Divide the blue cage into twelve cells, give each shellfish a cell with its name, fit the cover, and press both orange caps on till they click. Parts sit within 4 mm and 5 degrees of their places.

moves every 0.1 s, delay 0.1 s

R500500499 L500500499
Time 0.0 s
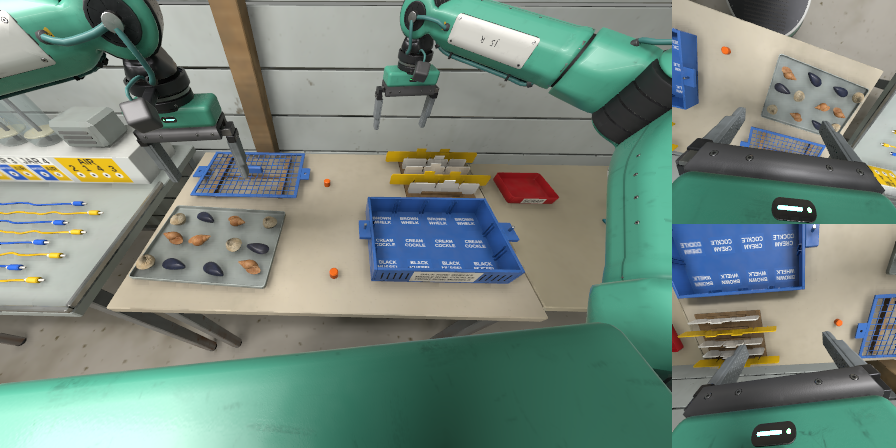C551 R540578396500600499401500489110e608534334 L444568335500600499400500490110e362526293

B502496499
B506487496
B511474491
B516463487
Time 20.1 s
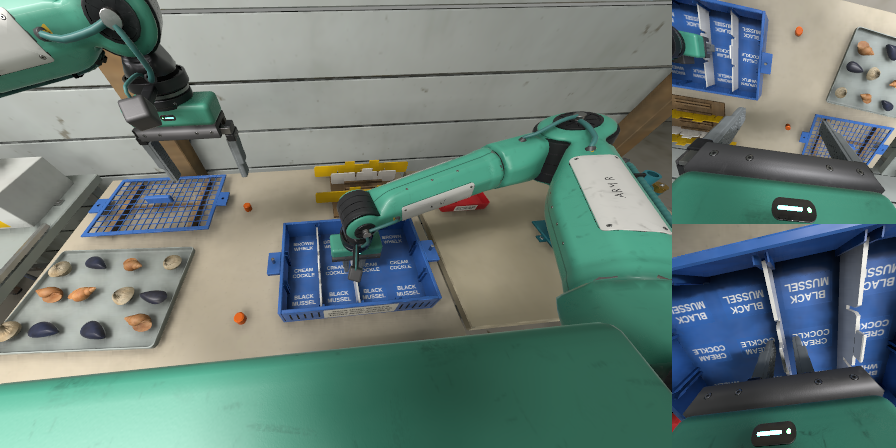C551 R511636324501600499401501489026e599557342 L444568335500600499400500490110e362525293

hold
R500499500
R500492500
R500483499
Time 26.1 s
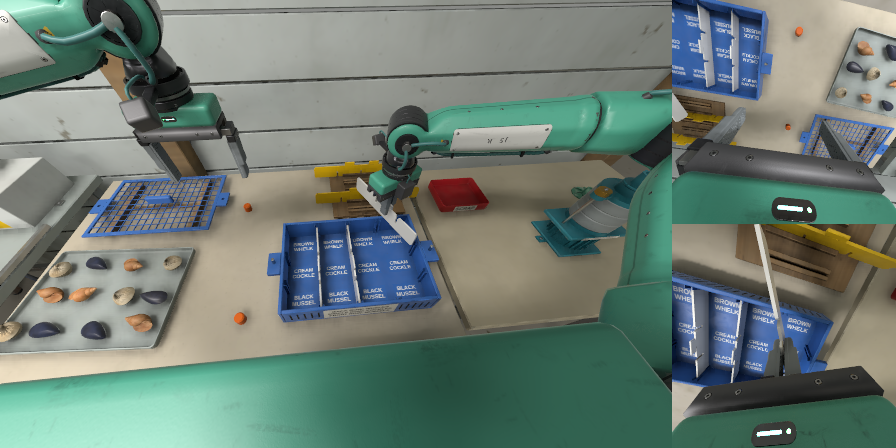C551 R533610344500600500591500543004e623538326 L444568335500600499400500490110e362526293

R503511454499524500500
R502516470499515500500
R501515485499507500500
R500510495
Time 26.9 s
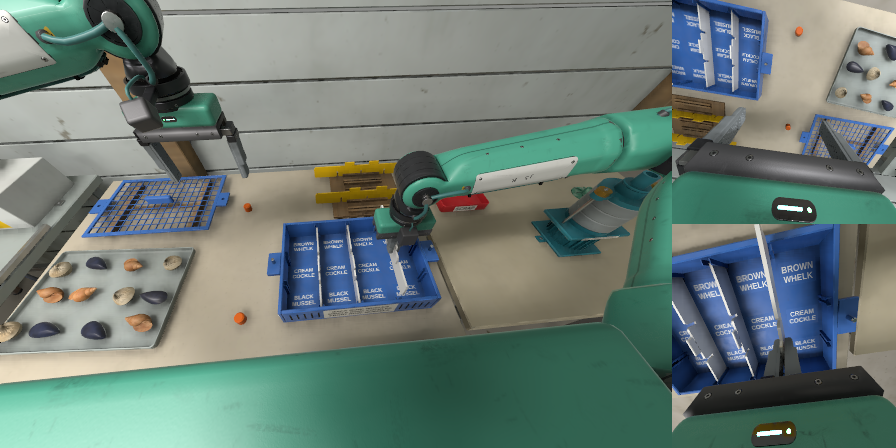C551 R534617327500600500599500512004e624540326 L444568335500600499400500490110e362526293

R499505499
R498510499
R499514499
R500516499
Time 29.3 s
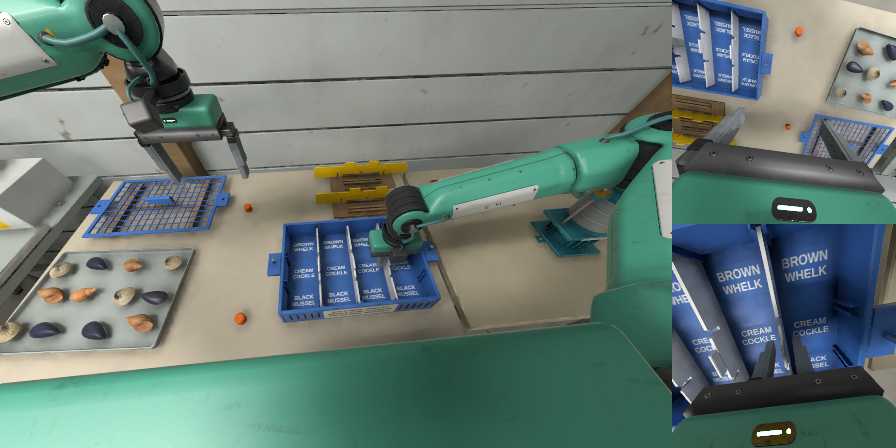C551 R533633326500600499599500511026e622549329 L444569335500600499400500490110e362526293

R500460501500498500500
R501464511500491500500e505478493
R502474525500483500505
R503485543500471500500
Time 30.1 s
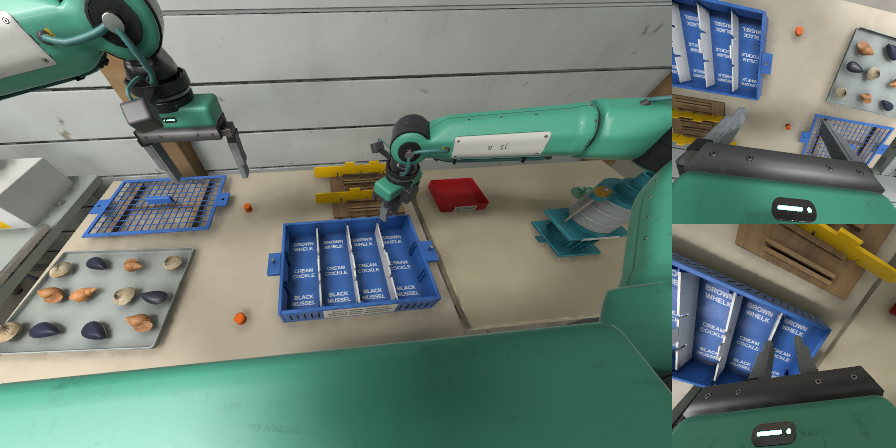C551 R535615359500600499564501577031e621541328 L444568335500600499400500490110e362526293

R504500564501455500500
R504502562501456500500
R504506558501460499500
R502512541501471500500e481507512
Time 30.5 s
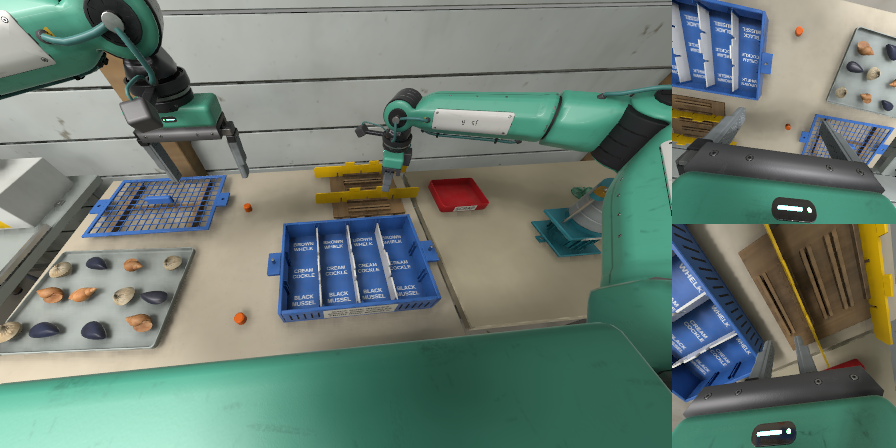C551 R537615386500600499505501600031e612545334 L444568335500600499400500490110e362526293

R501517523501483500500
R501515510502493500500
R500511502
R500506499
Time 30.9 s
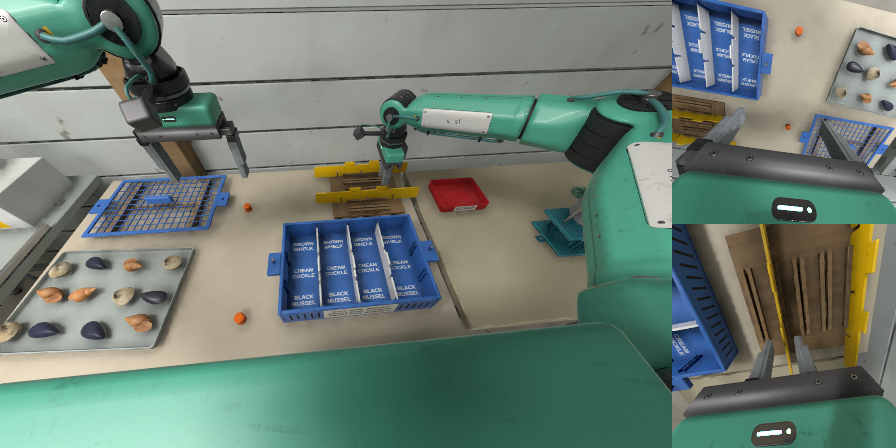C551 R537621393499600500489500599031e609547336 L444568335500600499400500490110e362526293

hold
hold
R500510498498500499500
R500520497497500499500
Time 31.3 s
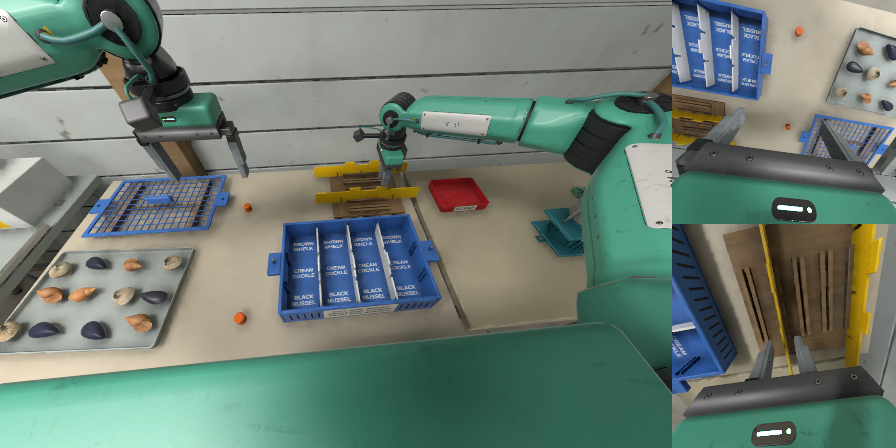C551 R537623393500600499489501599031e608548337 L444568335500600499400500490110e362526293

R500527497498500499500
R501528499499500500500
R501522499
R500513499
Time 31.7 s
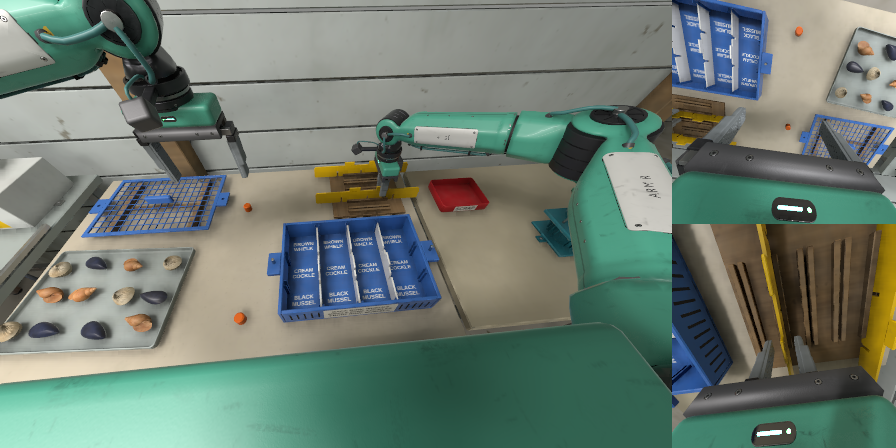C551 R537634392501600497489503599031e607554338 L444568335500600499400500490110e362526293

R500505499
hold
hold
R500500499500500500469
hold
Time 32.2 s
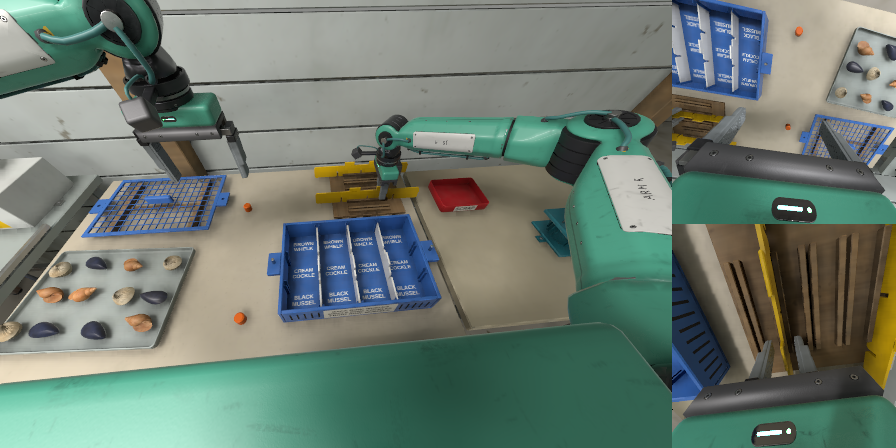C551 R537635392500600497489503599031e606555338 L444568335500600499400500490110e362526293

hold
hold
hold
hold
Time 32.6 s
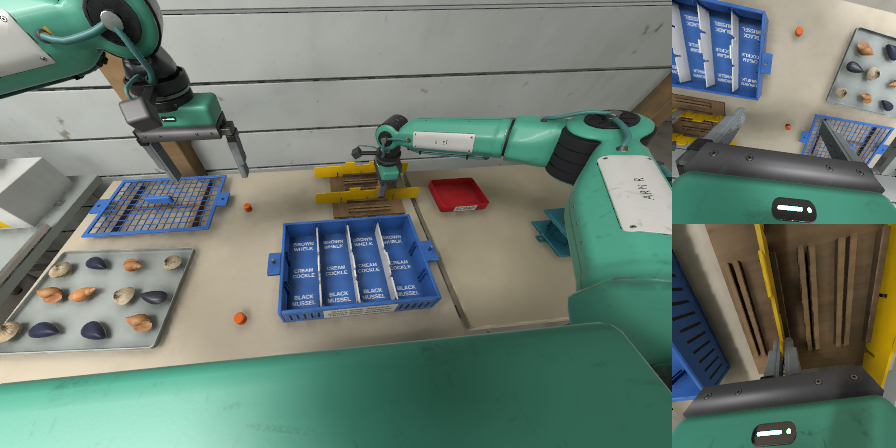C551 R537635392501600497489503599004e606554338 L444568335500600499400500490110e362526293

hold
R500494499
R500487499
R500478499
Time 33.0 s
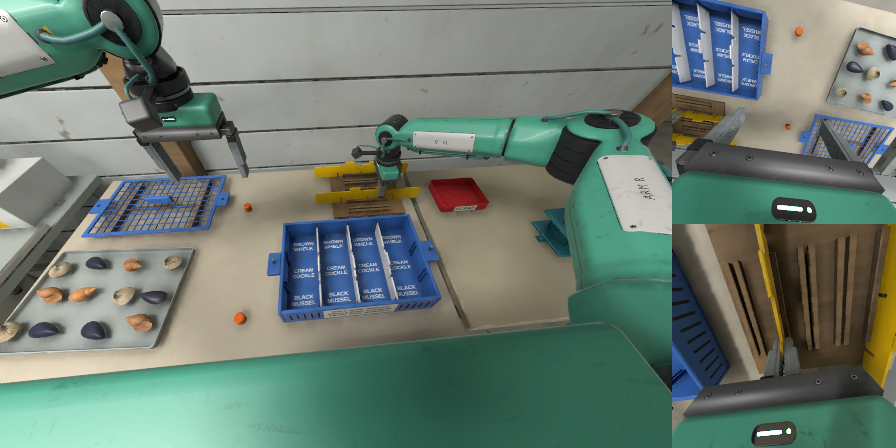C551 R537633392501600497489503599004e607553338 L444568335500600499400500490110e362526293

R500470499
R500464498
R499463496
R497470483e507481494
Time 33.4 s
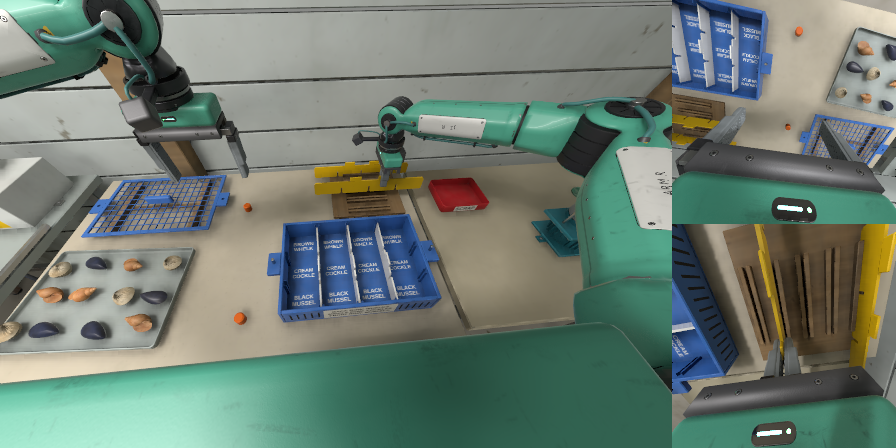C551 R537620392500600497489503599004e608547337 L444568335500600499400500490110e362526293

R494479467
R492488453501500500500
R490495444
R489498440
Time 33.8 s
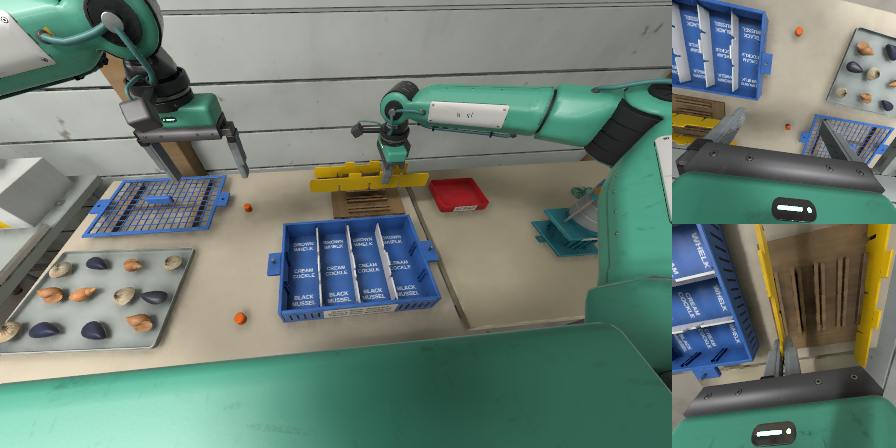C551 R534612376501600498489502599004e615542332 L444568335500600499400500490110e362526293

R489499440500500500500e509495493
R489500439e505494495
R489500439500500500500e503495497
R489500439e501495499
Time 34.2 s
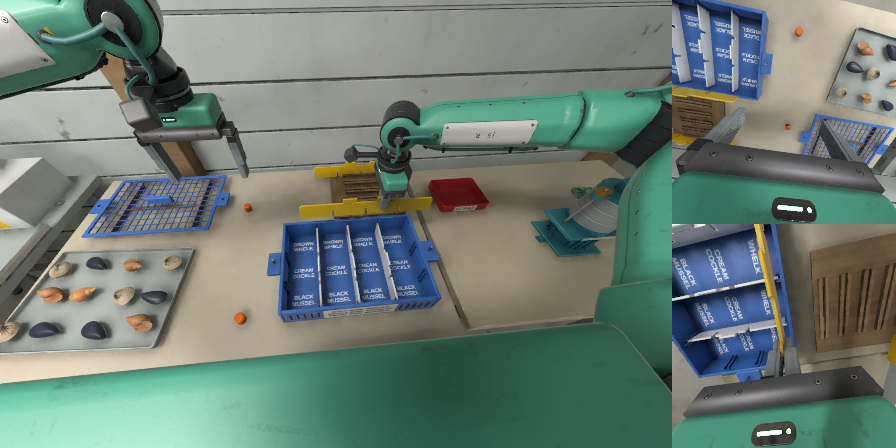C551 R529611350501600499489501599004e618539330 L444568335500600499400500490110e362526293

R489500440500500501500e494496502
R489503441e491497505
R489506445500500500500
R492511459
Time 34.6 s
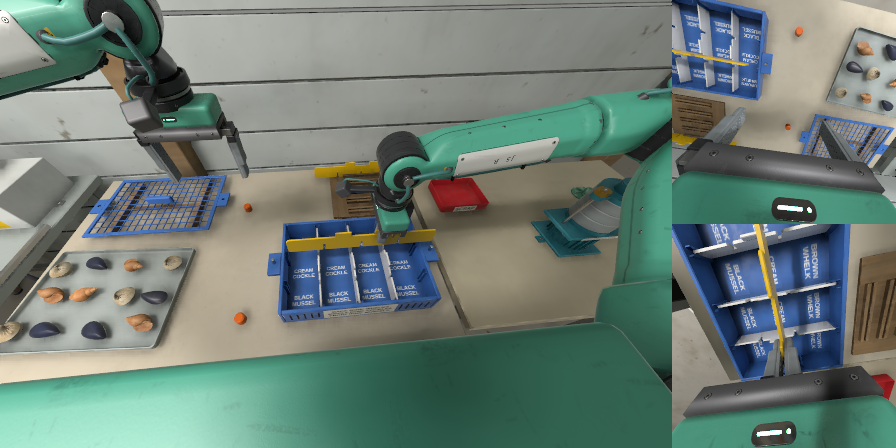C551 R525612321501600500489500599004e614537332 L444568335500600499400500490110e362526293

R495514476
R498513489
R500509496
R500505498
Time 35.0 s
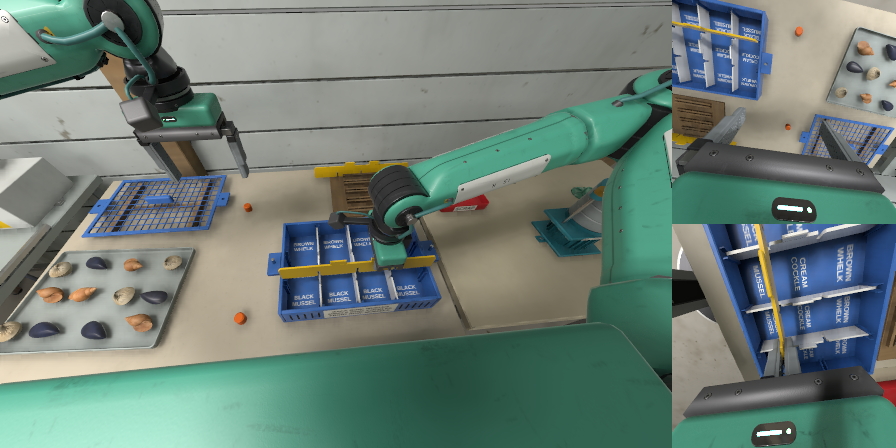C551 R523616315501600500489500599004e611540334 L444568335500600499400500490110e362526293

hold
hold
hold
R500505500501499501500
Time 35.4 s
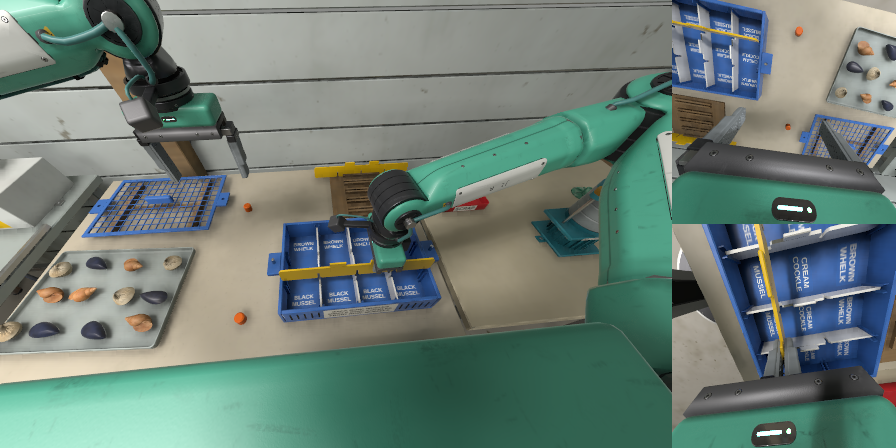C551 R523617315501600500489500599004e611541334 L444568335500600499400500490110e362526293

R500509501
R500512500
R500514500
R500515500
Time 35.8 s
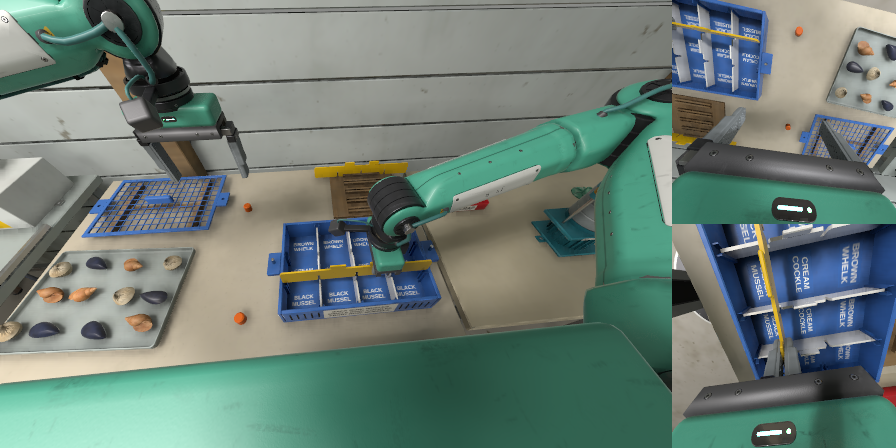C551 R523622315500600500488500599004e611544335 L444568335500600499400500490110e362526293

R500515499e498508502
R499518499e495508504
R499519500e497511503
R499521499e497514503
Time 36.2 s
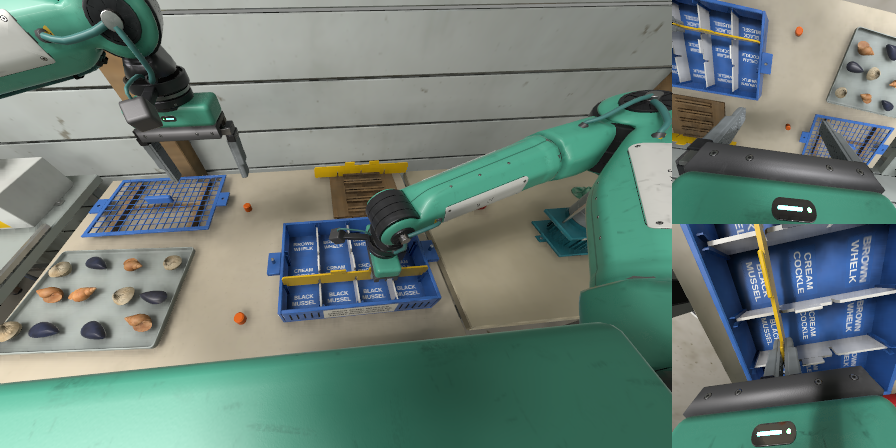C551 R523629315500600500489500599004e610548336 L444568335500600499400500490110e362525293

R499522499e497514503
R499517499e498510502
R499510499e499505502
hold
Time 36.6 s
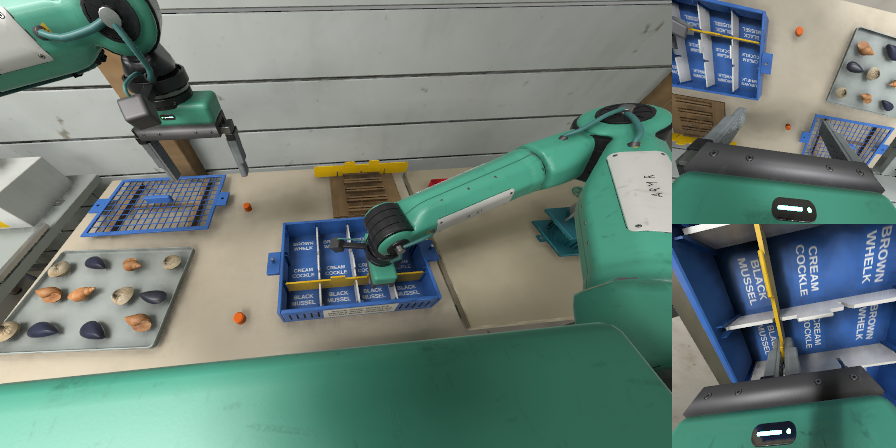C551 R523636315501600500488500599004e608553337 L444568335500600499400500490110e362526293

hold
R500502499
hold
R500502499500500501522
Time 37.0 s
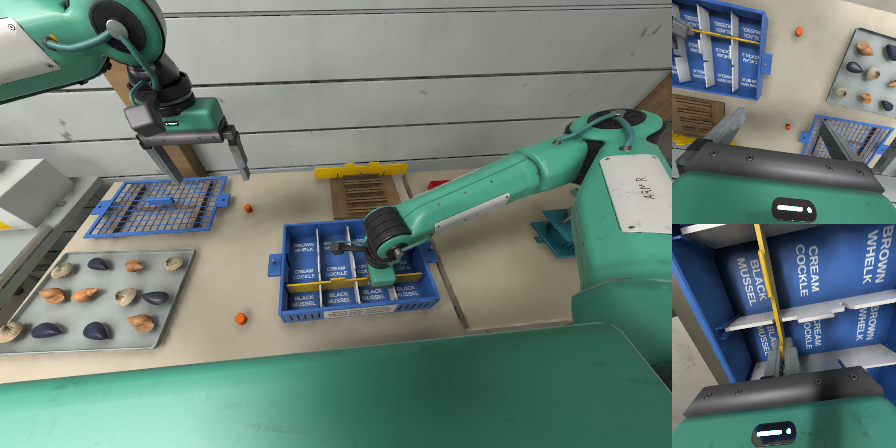C551 R523637315500600500488500599004e608554337 L444570335500600499400500490110e362526293

hold
hold
R500501500
R500501500500500500500
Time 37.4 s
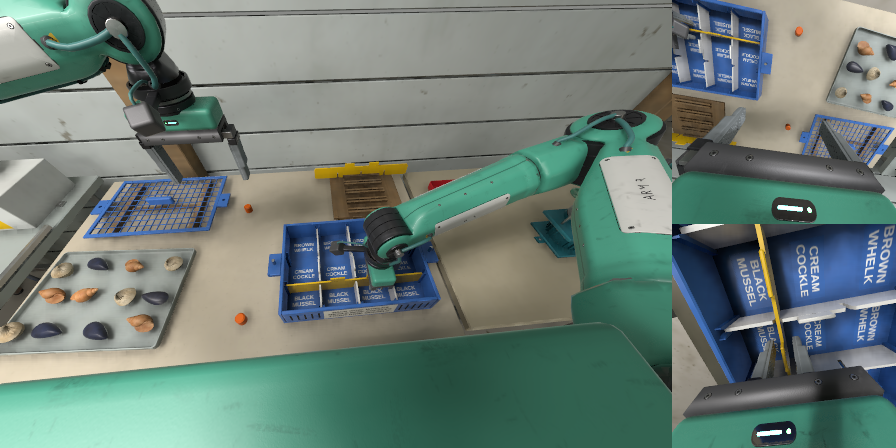C551 R523638315500600500488500599026e609554337 L444569335500600499400500490110e362526293

hold
hold
R501491499
R501480499
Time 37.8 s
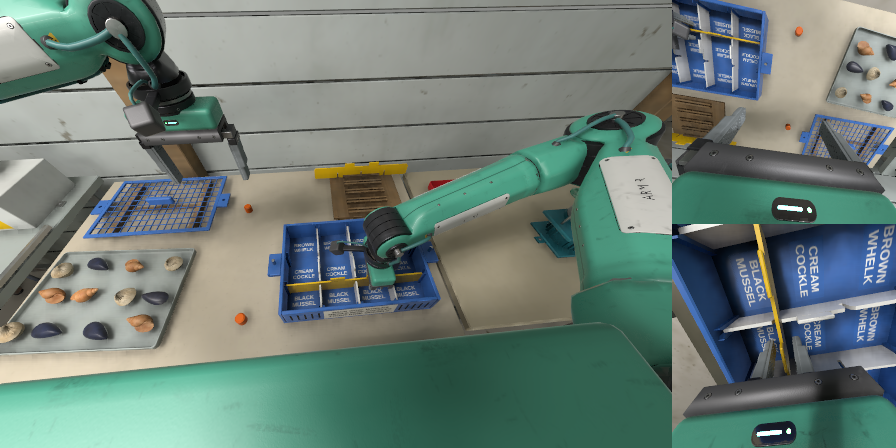C551 R523636315500600500488500599026e609553337 L444569335500600499400500490110e362526293

R500468498
R500460500
R501464511e508475492
R503474525500500500504e510481491
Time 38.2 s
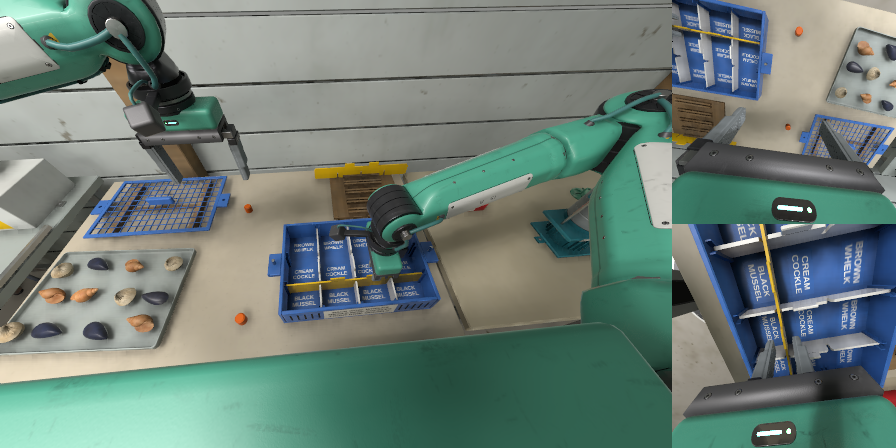C551 R524621318500600500488499599026e612543334 L444569335500600499400500490110e362526293

R504485543e511491492
R506493557e509498494
R507498564e505502497
R507499565e498502501
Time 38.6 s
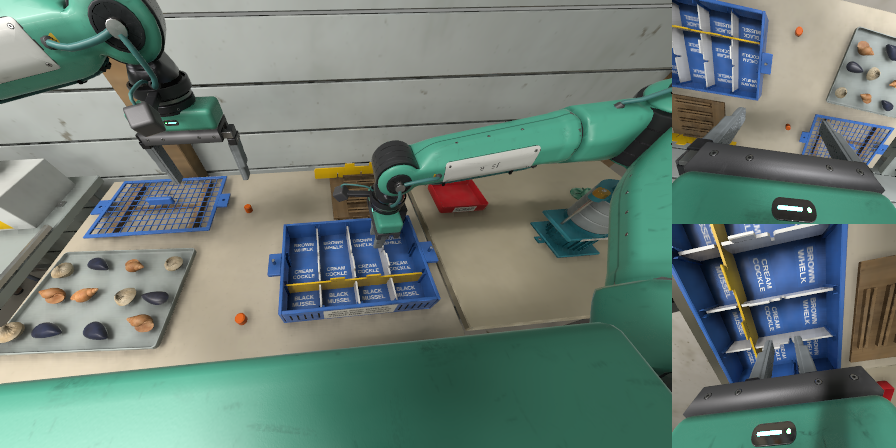C551 R525616341500600500488500599030e616541332 L444569335500600499400500490110e362526293

R507500565
R507500565
R507500564
R506500565
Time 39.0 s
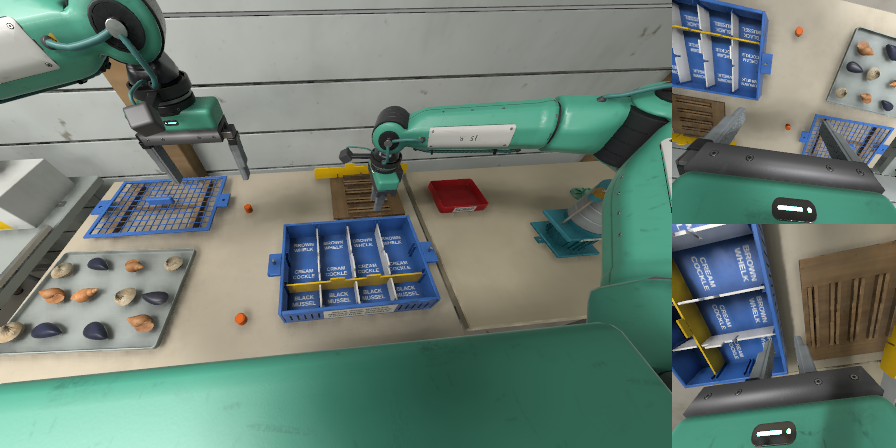C551 R528616370499600500488500599030e612543334 L444569335500600499400500490110e362526293

R506500565e477503513
R506501565
R506500565
R506501564
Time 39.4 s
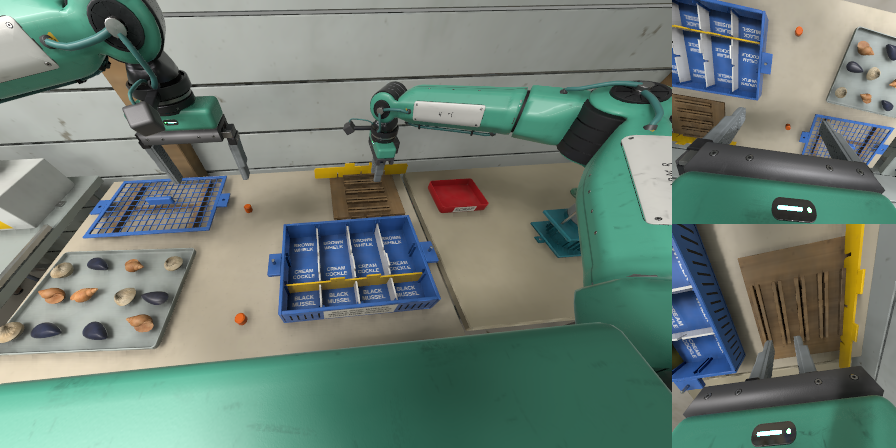C551 R531615399499600500488500599030e601546340 L444569335500600499400500490110e362526293

R506503563
R505507558501501499500
R503513541
R501518523
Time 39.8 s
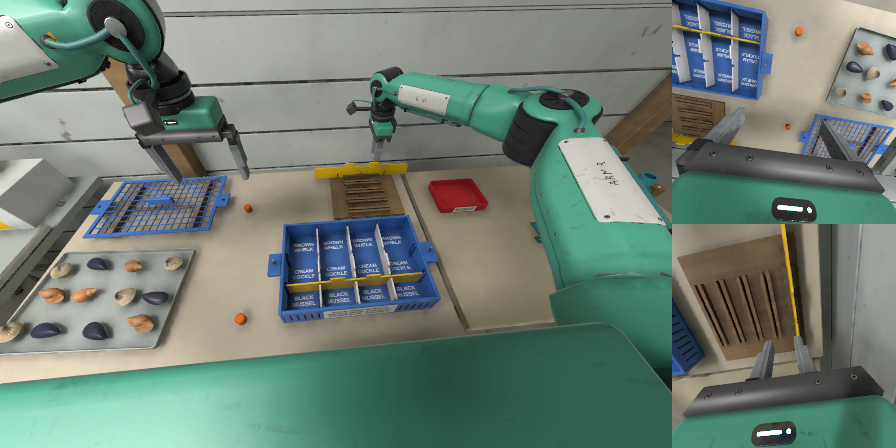C551 R533619424500600500489500599030e584552346 L444569335500600499400500490110e362526293

R501516510
R500511502
hold
R500502499
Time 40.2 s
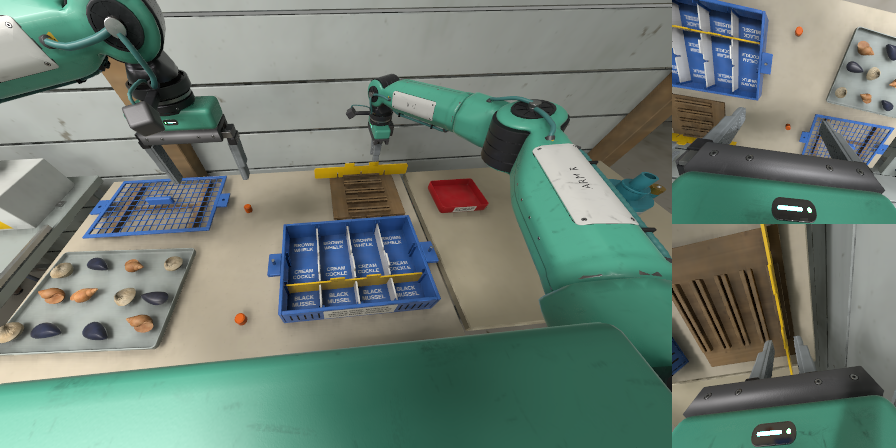C551 R533623426500600501489499599030e581555347 L444569335500600499400500490110e362526293

hold
hold
R501510499499500501500
R502520498498500501500
R501528498498500500500
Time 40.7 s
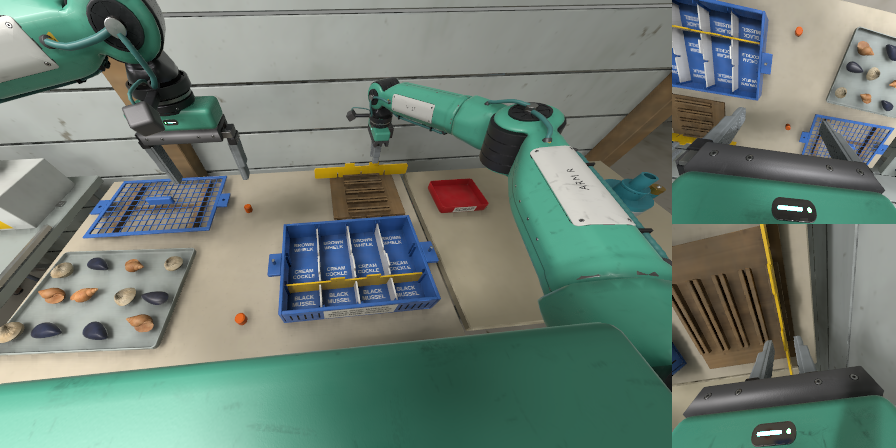C551 R533627426499600499489501599030e580557347 L444569335500600499400500490110e362526293

R500529499
R500522499
R500513499
hold
